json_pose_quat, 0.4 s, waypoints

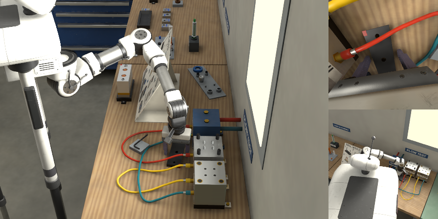R 622 -255 15, -1 1 -100, -87 49 1, 76. Base. Camera 157 -1522 1230, 25 77 -59, 95 -32 -1
{"arm": {"position": [0.622, -0.255, 0.015], "rotation": [0.001, 0.504, -0.864, -0.004], "gripper": 0.076}, "base": [0.000, 0.000, 0.000]}

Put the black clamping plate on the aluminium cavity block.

{"arm": {"rotation": [0.001, 0.504, -0.864, -0.003], "gripper": 0.036}}
